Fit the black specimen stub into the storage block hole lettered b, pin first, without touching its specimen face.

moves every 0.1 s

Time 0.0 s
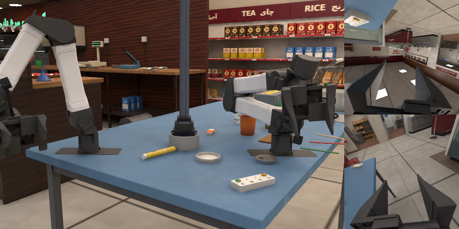C511 R415549440557530424420501440075 L585550441484527405598490480075

L500500500500500500460
L498500497502500501460
L495501493504501503460
L489501487508502506500
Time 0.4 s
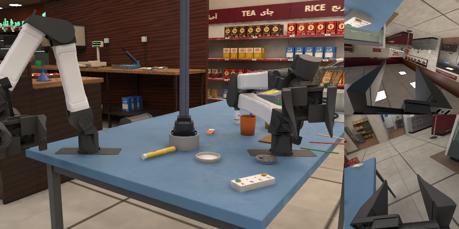C511 R415549440557530424420501440075 L584551439482531407598494479075

L484500482511502508500
L480499482513503508500
L479500485515502508464
L477501490516502508500
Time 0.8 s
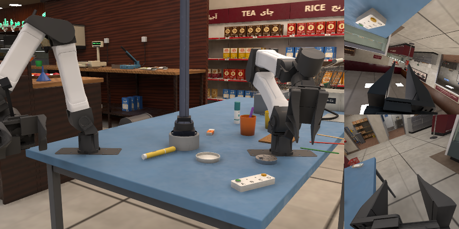C511 R415549440557530424420501440075 L576553434474548416597510476026

L476501494516502507500
L476502501517502505500
L476504506519502504500
L477504512519502503500
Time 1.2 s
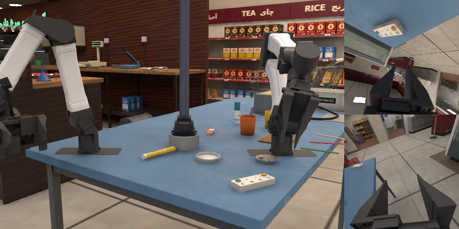C511 R415549440557530424420501440075 L566555435467564430595523477026

L479504516519502502500
L481504520519501500500
L484506523519501498500
L488506527519502497500
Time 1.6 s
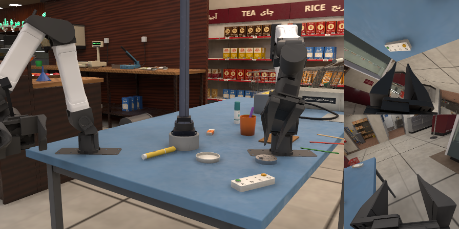C511 R415549440557530424420501440075 L559557443466580450594528481026

L492507530519502495500
L494507532518501494500
L497507533517501492500
L501508533516501490500
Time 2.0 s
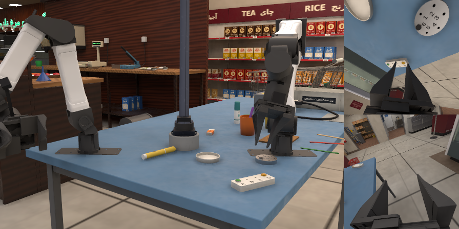C511 R415549440557530424420501440075 L558561456473592472596524485026

L504509534516502489500
L506509533515502488500
L508509532513503486500
L508509527511503486500
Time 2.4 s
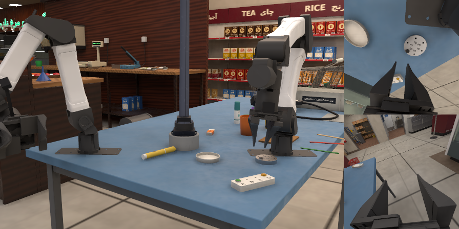C511 R415549440557530424420501440075 L560565469488599492598510484026

L507508522509502488500
L506507516506501490500
L505506511504501493500
L504505506503501495500
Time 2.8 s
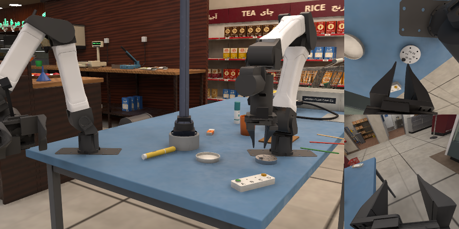C511 R415549440557530424420501440075 L561567474499600499598501483026

hold
L502502503
hold
hold
L503506501502499499500
